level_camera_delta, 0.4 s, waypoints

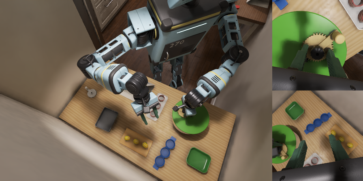R 24 699 169, 27 83 -48, -87 1 -48, 50. L 234 893 261, 0 100 0, -11 0 99, 42. Base. Camera 1047, -6 91 41, 100 7 0

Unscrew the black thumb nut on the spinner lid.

R500500500 L500499500500500500460 B500500500
